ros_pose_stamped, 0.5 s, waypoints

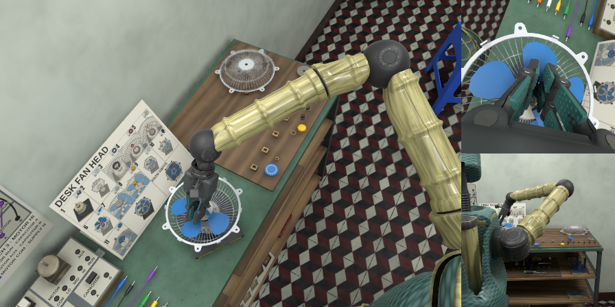R 697 115 169, -13 49 -86, 96 28 1, 9. Base. Camera 246 274 1201, 43 -30 -85, -71 -70 -11
pose: {position: {x: 0.6967, y: 0.1147, z: 0.1687}, orientation: {x: -0.578, y: -0.773, z: -0.162, w: 0.205}}
gripper: {position: 0.0087}
base: {forward: 0.0000, left: 0.0000, turn_left: 0.000}

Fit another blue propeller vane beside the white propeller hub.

pose: {position: {x: 0.6978, y: 0.1145, z: 0.1665}, orientation: {x: -0.587, y: -0.762, z: -0.167, w: 0.216}}
gripper: {position: 0.0004}
